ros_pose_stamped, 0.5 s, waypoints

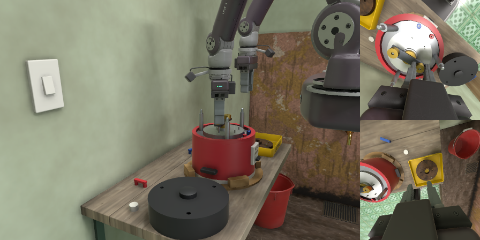R 382 -228 244, 0 0 -100, -3 -100 0, 36. L 380 43 188, 0 0 -100, -42 91 0, 22. Base. Camera 59 804 402, 50 -83 -25, -86 -51 -3
right_pose: {position: {x: 0.3818, y: -0.2277, z: 0.2442}, orientation: {x: -1.000, y: 0.014, z: 0.002, w: 0.001}}
right_gripper: {position: 0.0363}
left_pose: {position: {x: 0.3799, y: 0.0433, z: 0.1881}, orientation: {x: -0.213, y: 0.977, z: 0.001, w: 0.001}}
left_gripper: {position: 0.0220}
base: {forward: 0.0000, left: 0.0000, turn_left: 0.000}

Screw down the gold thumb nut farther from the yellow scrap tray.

right_pose: {position: {x: 0.3825, y: -0.2279, z: 0.2438}, orientation: {x: -1.000, y: 0.014, z: 0.002, w: 0.001}}
left_pose: {position: {x: 0.3806, y: 0.0418, z: 0.1872}, orientation: {x: -0.205, y: 0.979, z: 0.000, w: 0.001}}
left_gripper: {position: 0.0360}
base: {forward: -0.0001, left: 0.0001, turn_left: 0.000}
